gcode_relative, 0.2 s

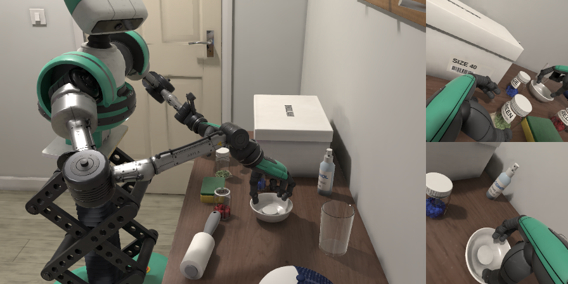R 554 -279 61, 1 1 -100, 93 37 1, 58, tips 15 9 124, 24 80 125, 6 84 125, -10 42 58, -22 41 52. L 414 -27 62, 16 -89 -42, -98 -18 0, 64, tips 15 -7 124, 24 -86 125, 7 -86 125, -10 -40 66, -21 -39 60. Camera 487 -1212 639, -8 91 -41, 100 8 -1

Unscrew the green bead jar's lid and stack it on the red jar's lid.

T1 G91 G1 X-12.9 Y20.1 Z15.8 A0.1 B0.1 C-7.4 S56.2
T1 M100 (thumb) -0.1 3.2 0.4
T1 M100 (middle) 0.0 -3.1 0.1
T1 M100 (ring) 0.0 -0.2 1.5
T1 M100 (little) -0.1 -0.5 1.4
T2 G91 G1 X0.0 Y0.0 Z0.0 A0.0 B0.0 C0.0 S64.6
